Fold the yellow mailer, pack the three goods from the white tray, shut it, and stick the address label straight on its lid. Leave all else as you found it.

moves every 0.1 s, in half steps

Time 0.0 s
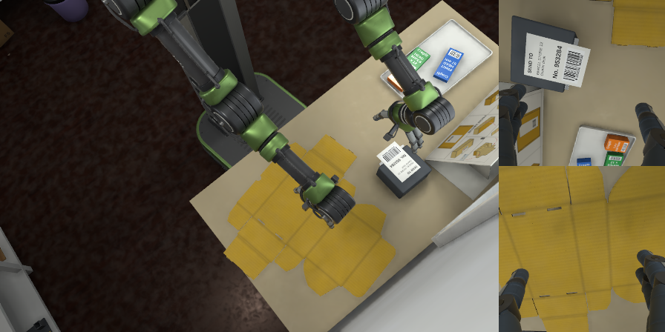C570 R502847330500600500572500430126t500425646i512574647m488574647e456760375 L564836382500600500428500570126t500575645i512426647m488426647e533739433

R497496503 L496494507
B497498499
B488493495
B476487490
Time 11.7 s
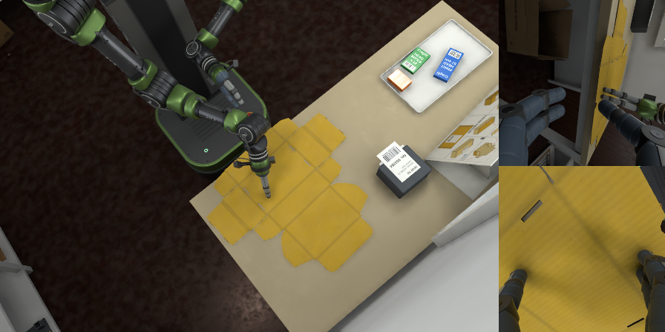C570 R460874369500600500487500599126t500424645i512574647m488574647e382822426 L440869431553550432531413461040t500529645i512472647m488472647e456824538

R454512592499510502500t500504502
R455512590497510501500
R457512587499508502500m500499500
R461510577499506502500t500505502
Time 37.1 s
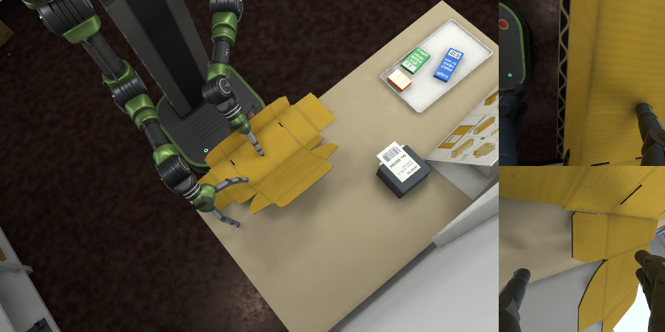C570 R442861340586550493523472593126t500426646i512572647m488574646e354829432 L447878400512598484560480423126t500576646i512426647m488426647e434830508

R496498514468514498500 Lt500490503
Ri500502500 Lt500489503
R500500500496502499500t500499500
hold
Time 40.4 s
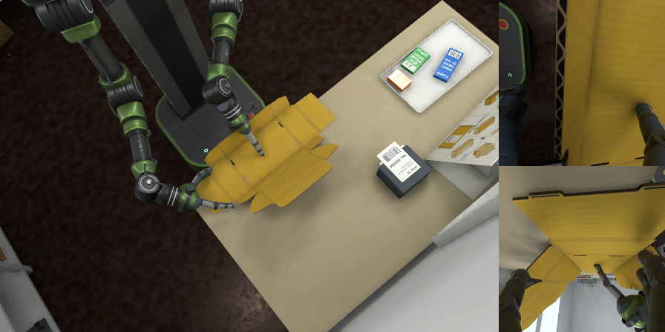C570 R424865352571560537446513583126t500425645i512574647m488574646e351829429 L447878399512598484560480423126t500575645i512426647m488426647e434830508

R489508509511498509500
hold
R501500503
hold
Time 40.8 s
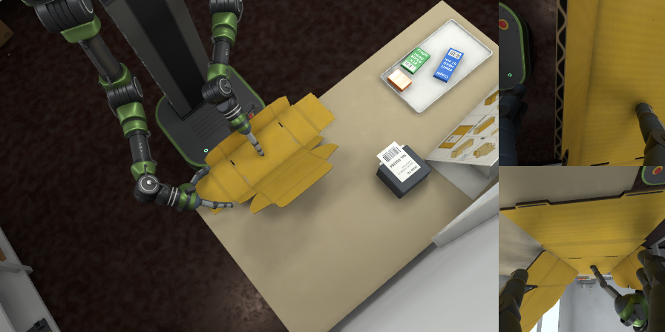C570 R422866353568561540445507583126t500425645i512574647m488574646e351829428 L447878399512598484560480423126t500575645i512426647m488426647e434830508

Lt500490504
hold
R497502501502496504500
R493506503506488513500
R491508503506486516500
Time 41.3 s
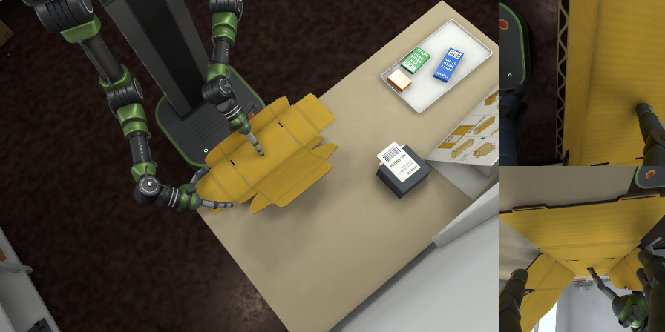C570 R422867354564563544441503581126t500425645i512574647m488574646e352829427 L447878400512598484560480423126t500575645i512426647m488426647e434830508

hold
hold
R500498500502500501500
R502498501
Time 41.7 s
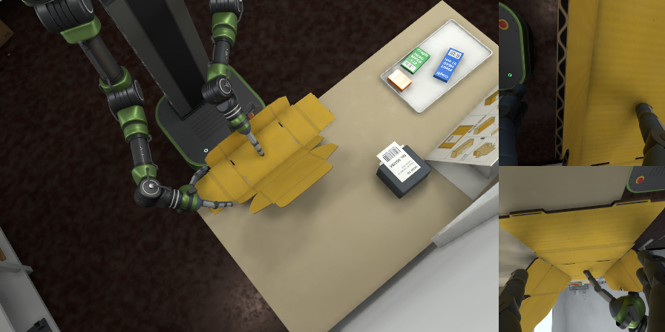C570 R421868354561564547439499579126t500425645i512574647m488574646e353828425 L447878400512598484560480423126t500575645i512426647m488426647e434830508

Lt500489504
hold
Rt500499499i500501499m500502499
Rt500491495i500509495m500509496
Rt500481489i500519489m500519490
Rt500476484i500525484m500524485
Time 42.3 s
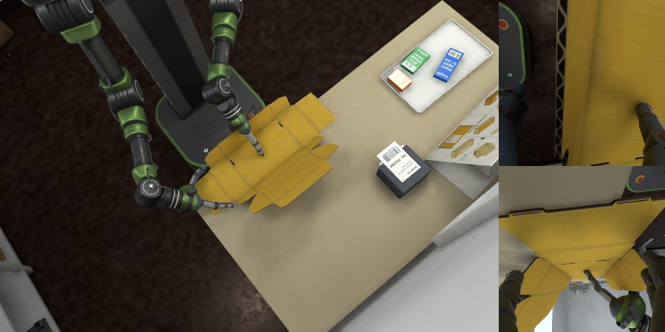C570 R421868354561564547439499579126t500417641i512582643m488582643e353828425 L447878399512598484560480423126t500575645i512426647m488426647e434830508

Rt500480486i500521486m500520486
hold
hold
hold
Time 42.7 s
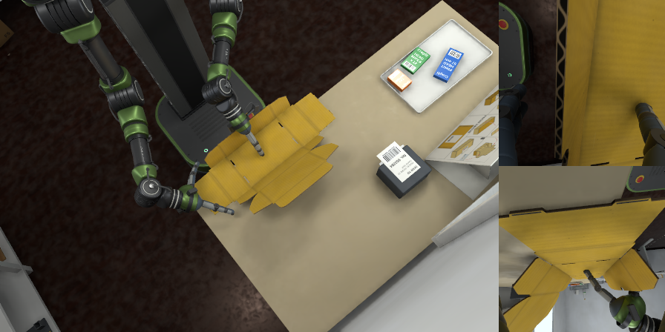C570 R421868354561564547439499579126t500397627i512602629m488602629e353828425 L447878399512598484560480423126t500575645i512426647m488426647e434830508

Rm500501499
R504508505
R512522510
R518534517
R521536516
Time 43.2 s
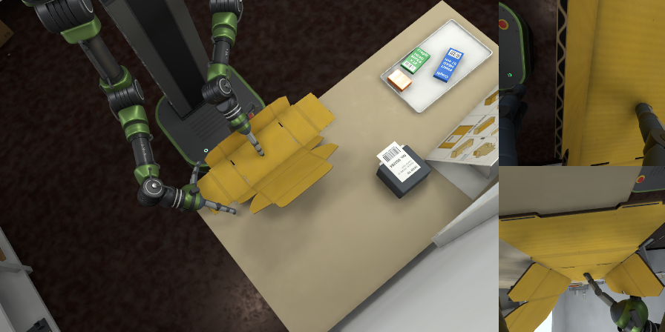C570 R422870355561564547439499579126t500397627i512602629m488602629e353829425 L447878399512598484560480423126t500575645i512426647m488426647e434830508

R521530519
R524516521
R528506523
R528500523
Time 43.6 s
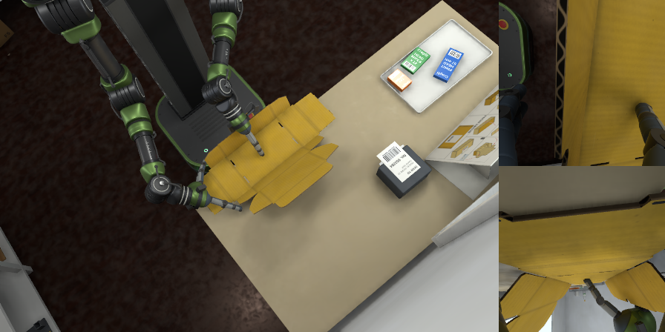C570 R426875359561564547439499579126t500397627i512602629m488602629e353829427 L447878399512598484560480423126t500575645i512426647m488426647e434830508

R524500518
R516498513
Rt500501500
hold
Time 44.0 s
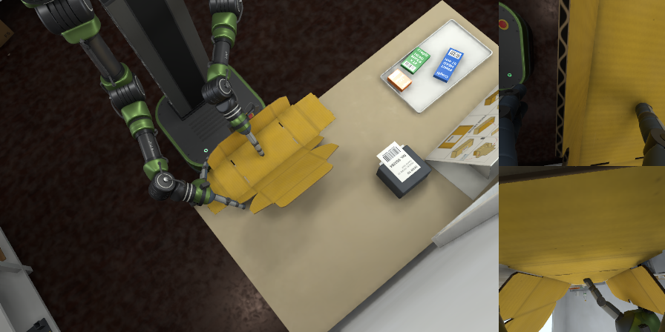C570 R429875361561564547440499580126t500395626i512602629m488603628e353829429 L447878399513598484561480423126t500575645i512426647m488426647e434830508

Rt500502501
R505500503t500502501
hold
Rt500499499
R506498506t500501500i500490505
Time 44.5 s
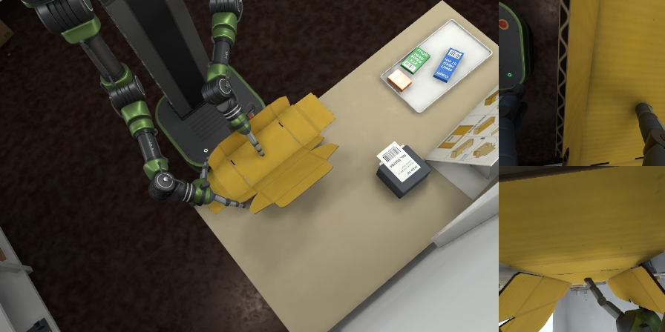C570 R430875361562564546440500580126t500400629i512602629m488603628e353829429 L447878399513598484561480423126t500575645i512426647m488426647e434830508

R506494506i500487508
R506490506
R506488509t500498499i500489507
R507486507500496500500i500489507
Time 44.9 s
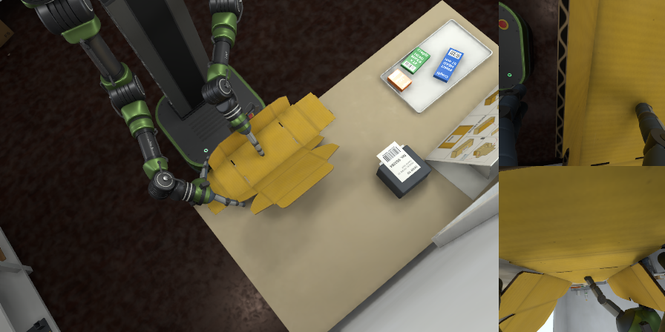C570 R430873361562564546440500580126t500402630i512589637m488603628e353829429 L447878399513598484561480423126t500575645i512426647m488426647e434830508

R506484506i500486508 Lt500489505
R505484503i500488507 Lt500489505
R503484502t500499499i500489505
R503486502498496499500i500490503
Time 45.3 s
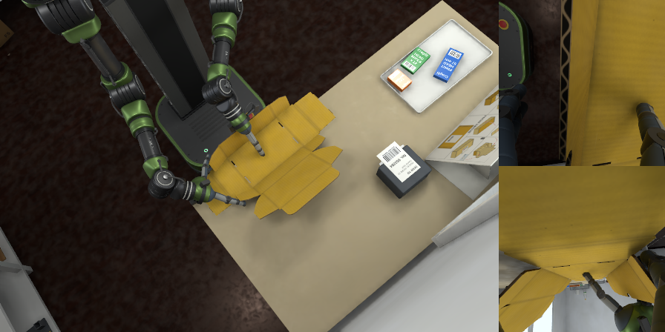C570 R430871362561564547440499580126t500399628i512575646m488603628e353829429 L447878400513598484561480423126t500576646i512426647m488426647e434830508

R503486502i500495501 Lt500488505
R503486502t500505504i500493503m500495504
R502486501t500512509i500488504m500490508 Lt500487504
R502488501501500498500t500517512i500482505m500486510
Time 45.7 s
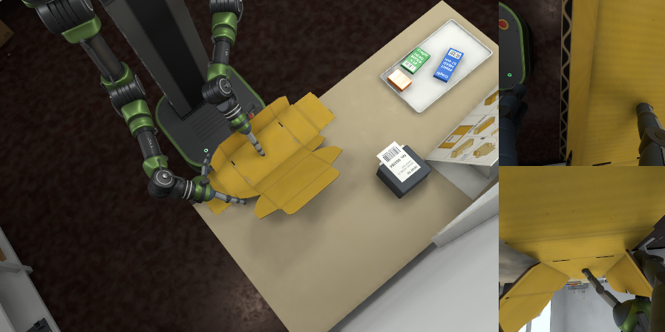C570 R431869362561563547439500579126t500402631i512567648m488599632e353829429 L447878400513598484561480423126t500576646i512426647m488426647e434830508

R501488503t500515510 Lt500487504
R511490509t500517508i500484501m500486507
R528494523t500521508i500480497m500480508 Lt500487504
R543498533t500518507
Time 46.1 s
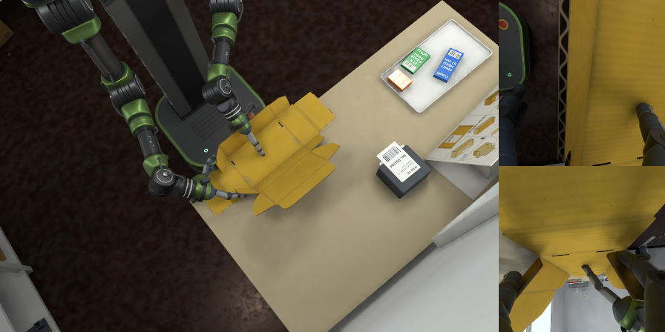C570 R433867363562563547439500579126t500422642i512550650m488581642e353829430 L447878399513598484561480423126t500576645i512426647m488426647e434830508

R550500540t500522508i500480495m500479508 Lt500486504
R553500542t500526506i500499500m500476507
R556500546t500518503i500509501m500479506
R554502545t500507500i500516502m500491502
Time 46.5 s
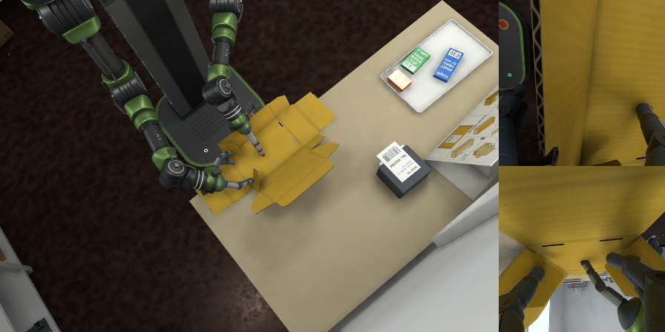C570 R442867370562563548439500579084t500448650i512540648m488557650e354830432 L447878399513598485561480423126t500575645i512426647m488426647e434830508

R551500543t500495498i500514500m500502499 Lt500487505
R538500533t500491498i500511499m500506498
R523500520t500491498i500508499m500507498
Rt500493499i500506499 Lt500486506
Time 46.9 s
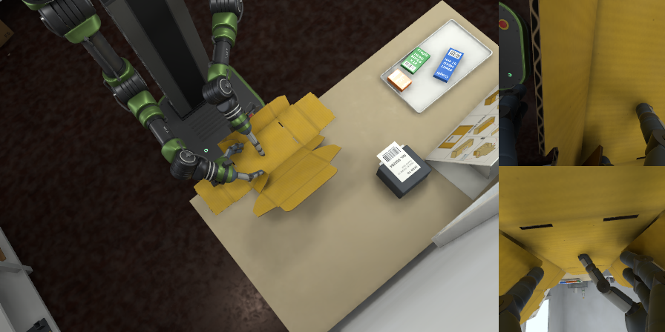C570 R449867376562563548439500579095t500443648i512554648m488558649e354830434 L447878399512598485561480423126t500576645i512426647m488426647e434830508

Ri500503499
Rt500501500i500499500m500499500
Rt500506501i500496500m500496501
Rt500508501i500494501m500494501
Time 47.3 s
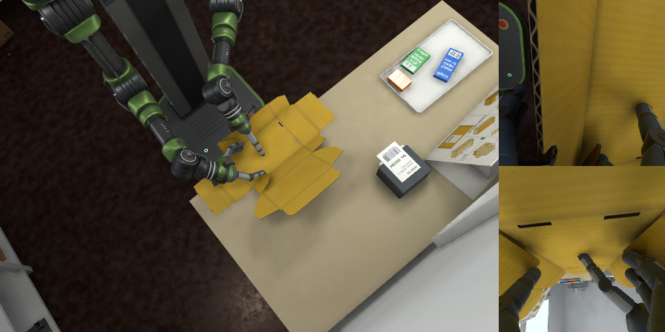C570 R449867376562563547439500579100t500441648i512556648m488560648e354830434 L447878400512598484561480423126t500575646i512426647m488426647e434830508

Ri500496501m500496501
Rt500501500i500499500m500500501
Rt500495499i500504499m500504499
Rt500492499i500506499m500506499
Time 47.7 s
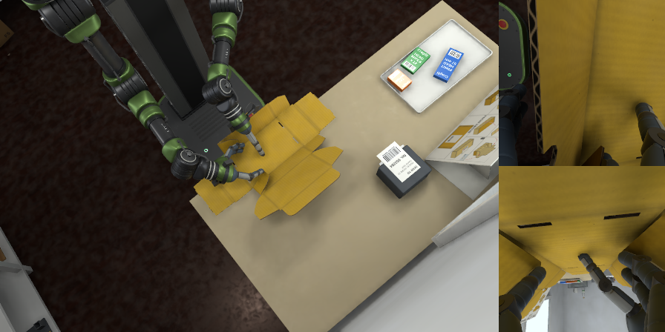C570 R449867376562563547439500579092t500446648i512552648m488557649e354830434 L447878399513598484561480423126t500575646i512426647m488426647e434830508

Rt500492498i500506499m500506498
Rt500493498i500506499m500506498 Lt500486504
Rt500497499m500504499
Ri500502500m500501500 Lt500486504
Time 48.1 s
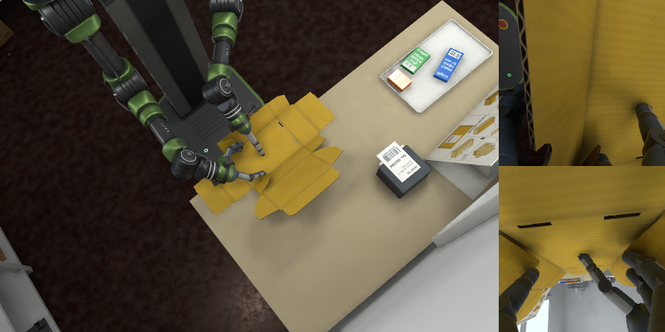C570 R449867376562563547439500579104t500438646i512556647m488562648e354830434 L447878399512598484561480423126t500575646i512426647m488426647e434830508

Ri500501500
R495498497t500503501i500498500m500498500
R478498483t500507502i500494501m500494501
R460496469t500510502i500493501m500493501
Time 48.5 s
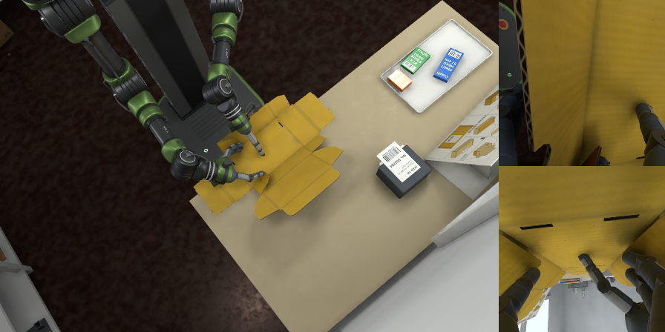C570 R448867375562563547439500579100t500441647i512555647m488560648e354830434 L447878399512598484561480423126t500575645i512426647m488426647e434830508

R445496459t500507501
R440494456t500502500i500498500m500499500
R442494457t500496500i500502500m500503500 Lt500486505
R450494463t500493499i500505499m500506499
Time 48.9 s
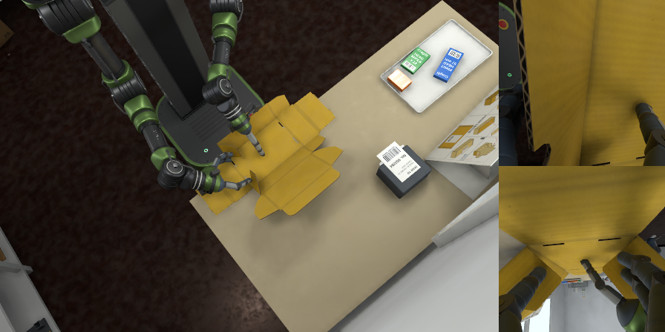C570 R438866367562563547439500579090t500446648i512551648m488556649e353830432 L447878399512598484561480423126t500575645i512426647m488426647e434830508

R468496476t500492497i500510498m500505498
hold
hold
R500500500
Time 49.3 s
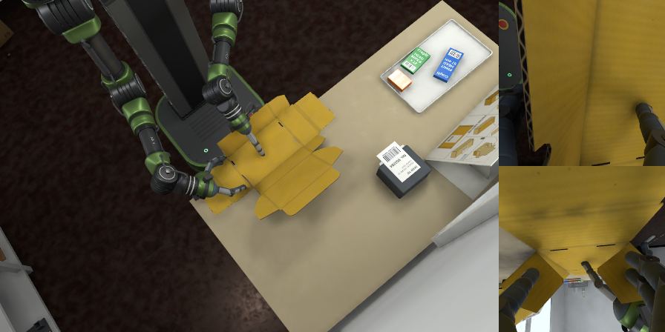C570 R434866364562563548439500579105t500439646i512560646m488561647e353829430 L447878399512598484561480423126t500575645i512426647m488426647e434830508

hold
hold
hold
R499490502e500490500 L496508507e500490493
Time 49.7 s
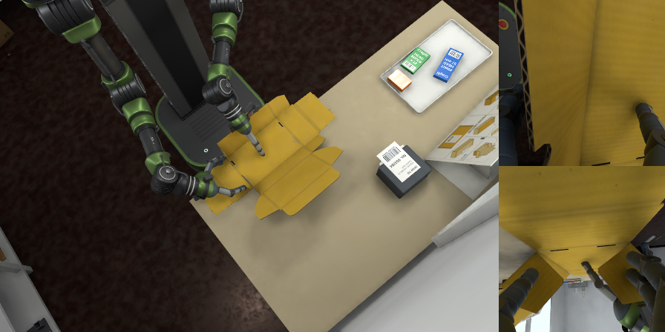C570 R434866364562563548439500579106t500438645i512560646m488561647e353829430 L447878399512598484561480423126t500575645i512426647m488426647e434830508

R499476502e500476500 L496492507e500476493
R499458502e500460500 L496474507t500486506e500460493
R499444502e501452498 L498454506e500452493
R501438503e501450498 L499442504t500495502e500448493
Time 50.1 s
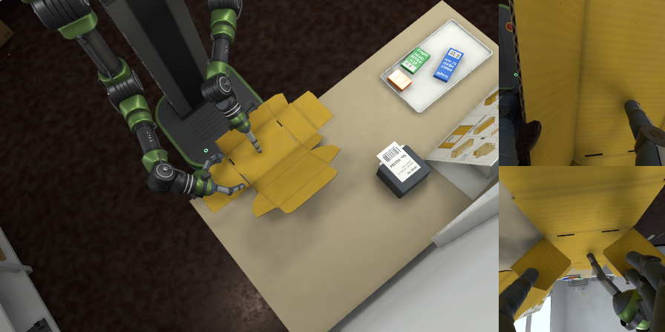C570 R434858364562563547439500579106t500438645i512560646m488561647e353824430 L447872400511599487560484422119t500562651i512426647m488426647e434825507

R501442503e501450498 L501442503t500507497e501450496
R501448503e501450498 L501448503t500512495e501450496
R499450502e501450498 L501450503t500511496e499450497
R499454502e501450498 L499452502t500507497e499450497
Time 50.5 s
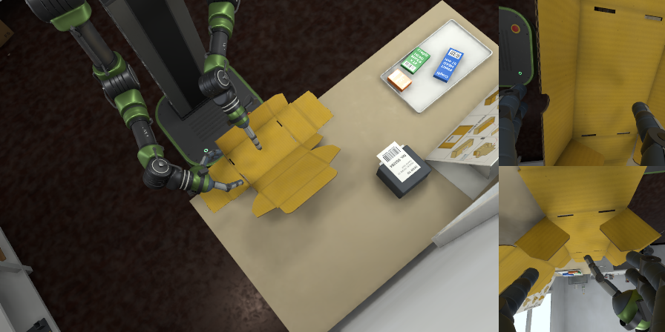C570 R434848364562563547439500579106t500438645i512560646m488561647e353815430 L447862400510599488561485422126t500573647i512426647m488426647e434816507

R499464502e501450498 L499462502e501450498
R501480503
hold
hold
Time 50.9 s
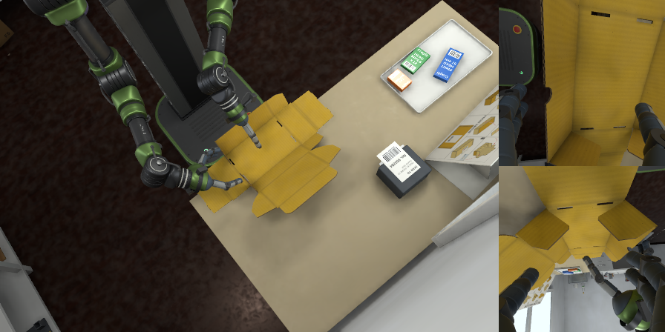C570 R434845364562563548439500579106t500438645i512560646m488561647e353808430 L447859400510599488561485422126t500575645i512426647m488426647e434809507

hold
hold
L519474503483494501500
L537454505467486502500
L549442506459482504500
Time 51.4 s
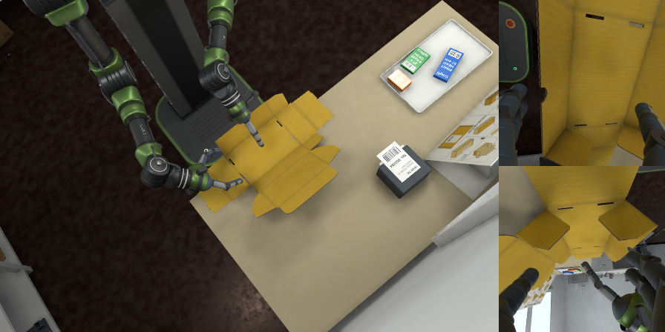C570 R434845364562563548439500579106t500438645i512560646m488561647e353808430 L450855400510597480563478426126t500575645i512426647m488426647e434809511

L547446505460484502500
L532464502473490501500
R499498502
hold
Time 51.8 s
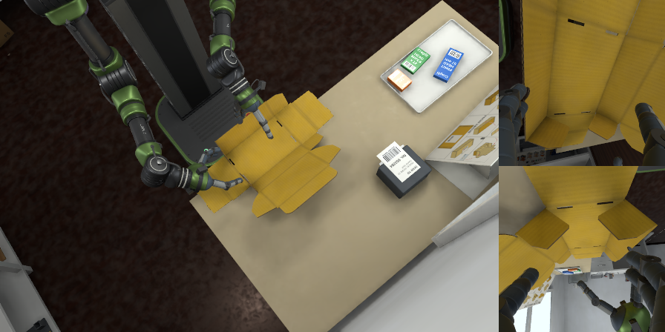C570 R434845364562563547439500579106t500438645i512560646m488561647e353808430 L456848400510592463569467436126t500575645i512426647m488426647e434809518

L500498500
hold
hold
L504498501498500499500
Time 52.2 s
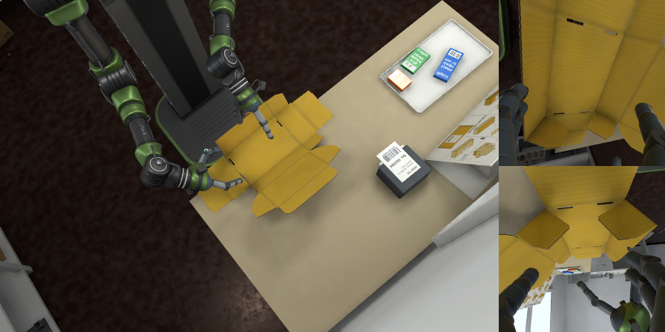C570 R434845364562563548439500579106t500438645i512560646m488561647e353808430 L456848400511592463569466436126t500575645i512426647m488426647e434809518

L515494491492496497500
L532490480485494497500
L550484468476490496500
L567478460470490495500
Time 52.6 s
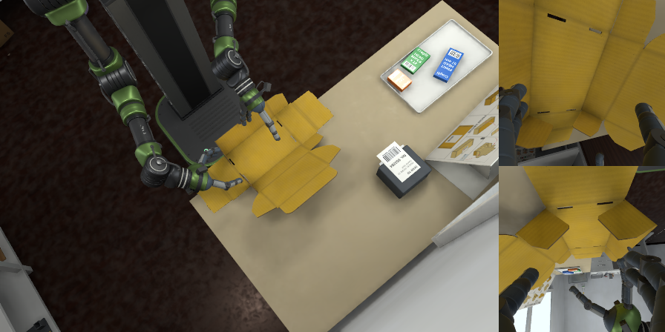C570 R434845364562563548439500579106t500438645i512560646m488561647e353808430 L463846395514588454571459443126t500575645i512426647m488426647e434809517

L581472453464490493500
L591468450459492490500
L597464451456496490500
L598466457456504490500
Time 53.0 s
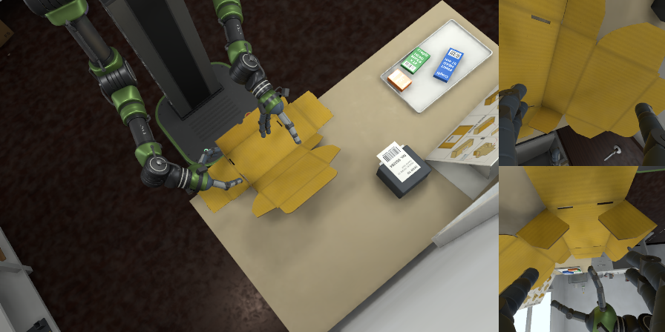C570 R434845364562563547439500579106t500438645i512560646m488561647e353808430 L480840385520573435570443458126t500575645i512426647m488426647e434809513

L592470465458510491500
L583480476463518495500
L572494490471524500500
L560512504481530507500
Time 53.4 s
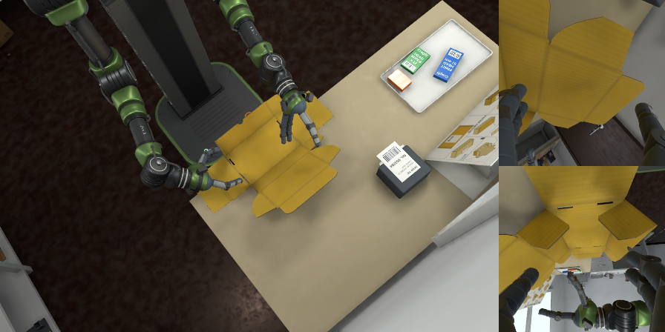C570 R434845364562563547439500579106t500438645i512560646m488561647e353808430 L495837380513557419565433464126t500575645i512426647m488426647e435809509

L547530519491534513500
L535548535501536520500
L525562550511536527500
L516572566520534532500
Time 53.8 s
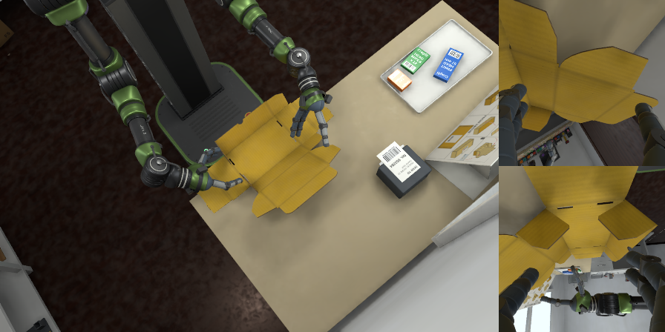C570 R434845364562563547439500579106t500438645i512560646m488561647e353808430 L501846387488558419563442449126t500575645i512426647m488426647e440809505

L510576579525530535500
L505574587531526537500
L502566588531522537500
L500556587532516535500
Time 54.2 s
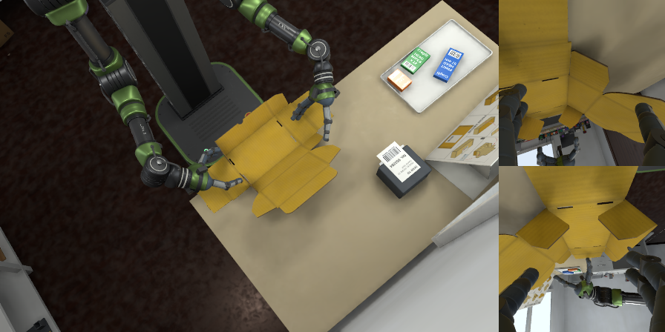C570 R434845364562563547439500579106t500438645i512560646m488561647e353808430 L501860402461564434564467431126t500575645i512426647m488426647e445809503

L499546581528512533500
L498534568526510527500
L498524554520506520500
L498514535513504513500
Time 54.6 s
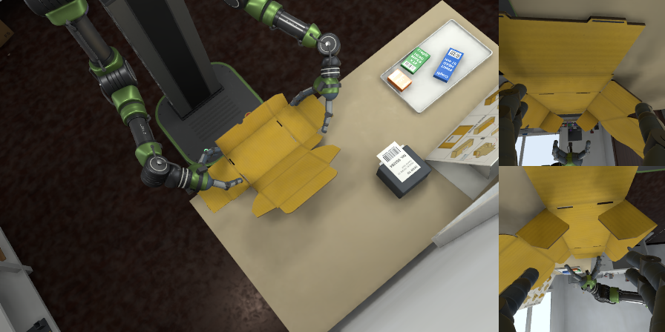C570 R434845364562563547439500579106t500438645i512560646m488561647e353808430 L501866414447566446564489424126t500575645i512426647m488426647e448808503

L498506518507502507500
L498500506
hold
hold
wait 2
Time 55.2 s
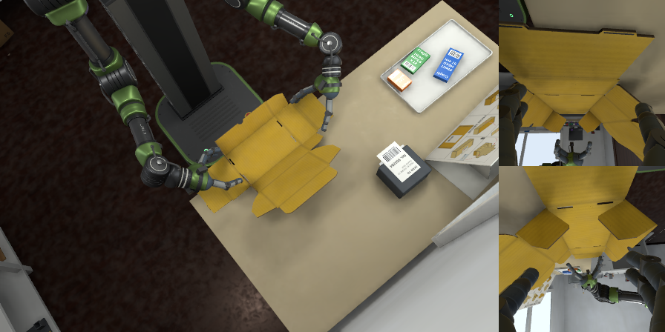C570 R434845364562563547439500579106t500438645i512560646m488561647e353808430 L501867416446566448564492423126t500575645i512426647m488426647e449808502

hold
L497498501
hold
L497498501
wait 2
Rt500494500i500507500m500506500 L502504508507502504500
Rt500487500i500509501m500509501 L506508513511506509500
L506508513509504508500
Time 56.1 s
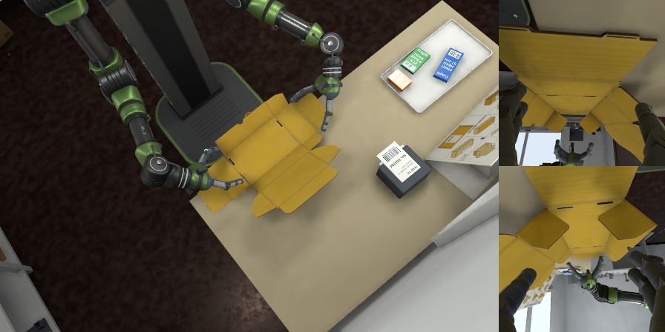C570 R434845364562563547439500579117t500432646i512566646m488566647e353808430 L501867417443566451563496422126t500575645i512426647m488426647e451807502

Ri500507500m500507500
Ri500505500m500504499 L499500504502500501500
hold
Ri500501500 L499498502
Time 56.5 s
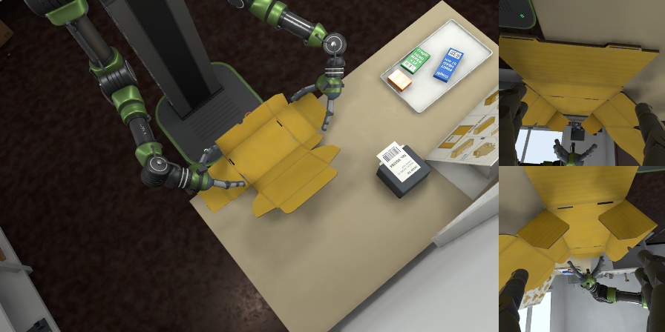C570 R434845364562563547439500579126t500425645i512574647m488573647e353808430 L501868418442566453562499422126t500575645i512426647m488426647e452807501

hold
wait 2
R497498501
hold
hold
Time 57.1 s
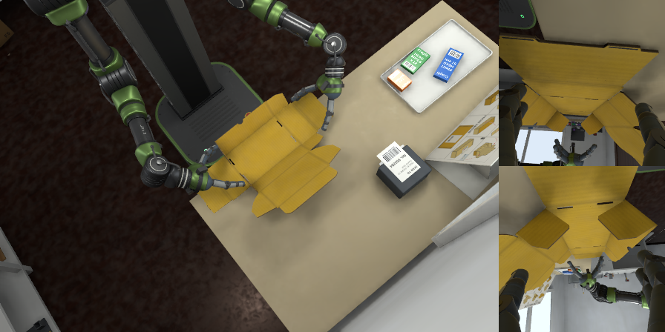C570 R434845364562563547439500579126t500425645i512574647m488573646e353808430 L502868418442566453562499422126t500575645i512426647m488426647e452807501

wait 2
R503498502498500499500
R513492502493500496500
R528484502484498487500
R545476501474496481500
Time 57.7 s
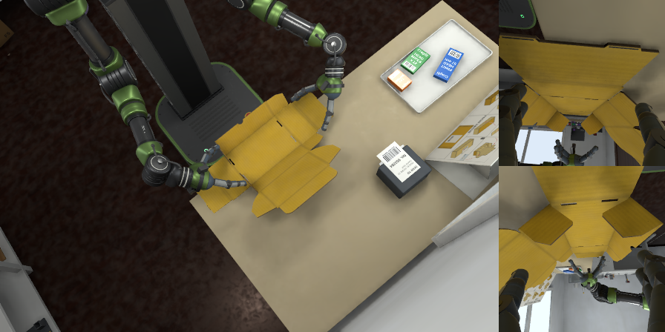C570 R437844364563563545439505579126t500425645i512574647m488573646e353808431 L502868418442566453562499422126t500575645i512426647m488426647e452807501

R561466502467498474500
R574454504460500469500
R583442505455506466500
R586434504452510464500
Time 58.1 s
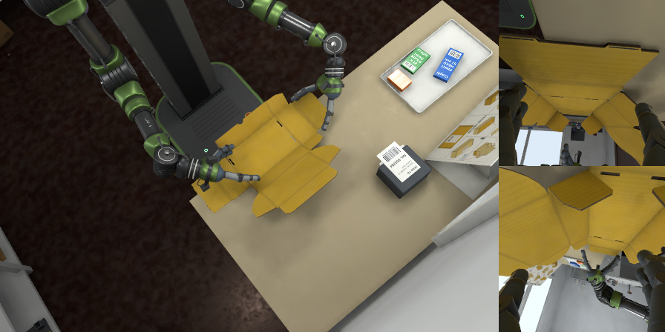C570 R450836364574560531442534574126t500425645i512574647m488573646e353809434 L502868418442566453562499422126t500575645i512426647m488426647e452807501

R582428504453518462500
R574424504457526464500
R563430503460532469500
R547440505467538478500
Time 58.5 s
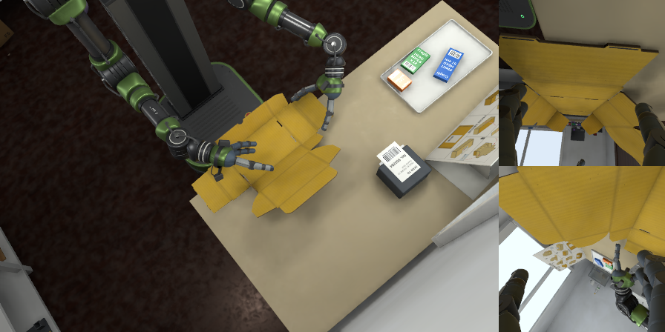C570 R463824364587549508459562567126t500425645i512574647m488573646e352809438 L502868418442566453562499422126t500575645i512426647m488426647e452807501

R532458507477544487500
R516480513487546498500
R500506522495544511500
R485530533502538523500
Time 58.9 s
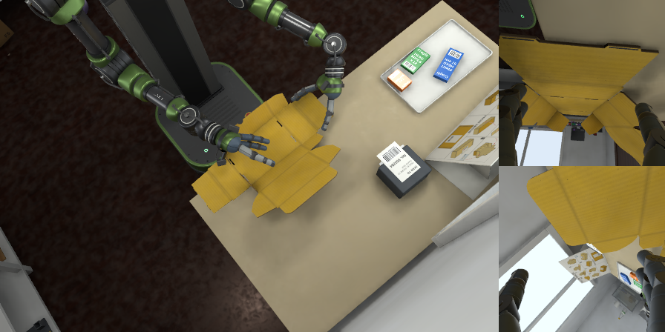C570 R469818365586544475482573566126t500425645i512574647m488573646e348809443 L502868418442566453562499422126t500575645i512426647m488426647e452807501

R475552546510532535500
R468572560515524543500
R463580574519516548500
R457582584519508551500
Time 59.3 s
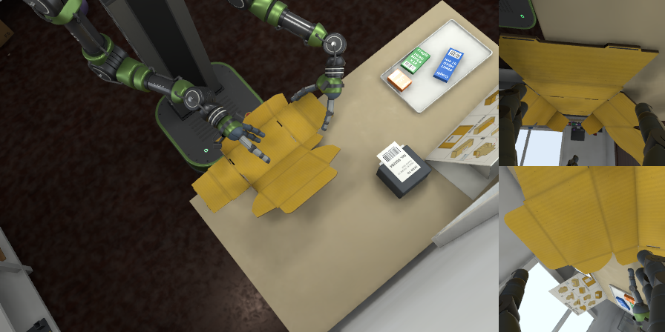C570 R464828373571562466479565573126t500425645i512574647m488573646e344809445 L502868418442566453562499422126t500575645i512426647m488426647e452807501

R454574587520500549500
R455566583518494545500
R458554575514492540500
R464542562512492532500
